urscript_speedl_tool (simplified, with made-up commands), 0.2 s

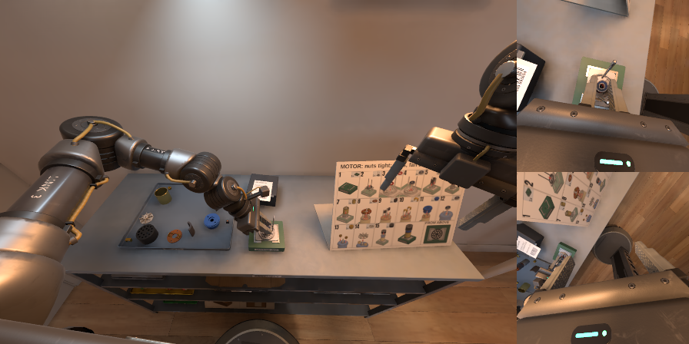R 299 250 195, 0 100 0, 70 0 -71, 110. L 30 515 296, 60 80 -1, -2 0 -100, 20. Base. Camera 589, 0 67 74, 100 0 0

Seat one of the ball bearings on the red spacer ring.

right: speedl(in_tool([0.000, 0.000, 0.000, 0.00, 0.00, 0.00]), a=5)
right: rq_move(0)
left: speedl(in_tool([-0.004, 0.001, 0.003, 0.00, 0.00, 0.00]), a=5)
left: rq_move(255)
set_base([0.000, 0.000, 0.00])
